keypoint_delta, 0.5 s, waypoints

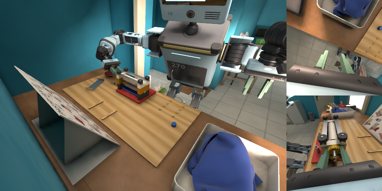R -139 362 776, 64 43 -64, -64 -15 -75, 35. L 428 274 442, 0 100 0, -86 0 50, 39. Base. Camera 470, 1 55 83, 100 -2 0

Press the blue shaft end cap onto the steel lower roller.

R500500500508502510492498490
